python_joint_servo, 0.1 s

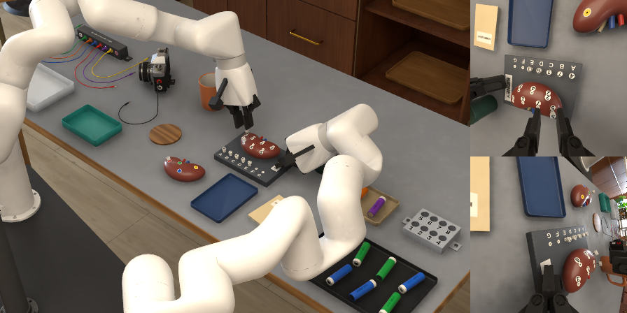R joints 150 -78 -105 72 -26 77 -158, 623 -88 43, -37 63 -68, 3 75 66, 0. L joints 31 29 -13 92 28 59 -158, 612 64 100, -4 -30 -95, -29 92 -27, 23. Camera -399 -1216 1332, 47 61 -64, 78 -63 -3
right.servo_j([2.610, -1.367, -1.831, 1.254, -0.459, 1.351, -2.756])
right.gripper.move(0.000)
left.servo_j([0.540, 0.503, -0.232, 1.600, 0.481, 1.036, -2.759])
left.gripper.move(0.023)

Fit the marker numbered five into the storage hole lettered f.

right.servo_j([2.619, -1.377, -1.852, 1.252, -0.470, 1.345, -2.754])
left.servo_j([0.478, 0.528, -0.215, 1.580, 0.547, 1.047, -2.813])
